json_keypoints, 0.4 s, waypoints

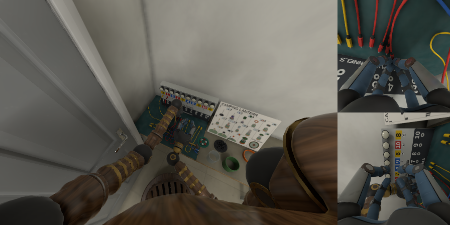R 496 -240 215, 80 -60 0, 42 57 -71, 35, tips 0 -27 179, 28 0 179, 0 27 179, -28 0 179. L 720 -194 43, 37 -9 -93, -46 85 -27, 0, tips 0 8 179, 15 -4 178, 1 -7 177, -11 -1 179. Base. Head -10 54. Camera 106 -15 945, 57 -10 -81, -18 -98 0
{"right": {"points": [399.2, -168.2, 214.9, 484.1, -255.3, 234.3, 507.3, -223.9, 195.4], "thumb": [0.0, -27.5, 179.0], "index": [27.6, -0.1, 178.6], "middle": [-0.4, 27.2, 179.1], "ring": [-27.7, -0.4, 179.1]}, "left": {"points": [676.5, -183.2, 154.5, 715.8, -185.9, 40.7, 724.9, -202.9, 46.0], "thumb": [0.0, 8.2, 178.6], "index": [15.0, -4.4, 178.3], "middle": [1.1, -7.3, 177.3], "ring": [-11.0, -0.6, 179.1]}, "base": [0.0, 0.0, 0.000], "head": [-0.183, 0.948]}

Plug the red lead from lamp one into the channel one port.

{"right": {"points": [399.2, -168.2, 214.8, 484.0, -255.3, 234.4, 507.3, -223.9, 195.4], "thumb": [0.0, -27.6, 179.0], "index": [27.3, -0.1, 178.6], "middle": [-0.4, 27.3, 179.1], "ring": [-27.8, -0.4, 179.1]}, "left": {"points": [665.9, -173.1, 175.7, 703.8, -177.9, 61.5, 712.9, -194.9, 67.0], "thumb": [0.0, -7.0, 168.7], "index": [-6.4, 0.2, 165.0], "middle": [0.2, 11.4, 164.2], "ring": [11.6, -0.4, 164.1]}, "base": [0.1, 0.1, 0.000], "head": [-0.182, 0.947]}
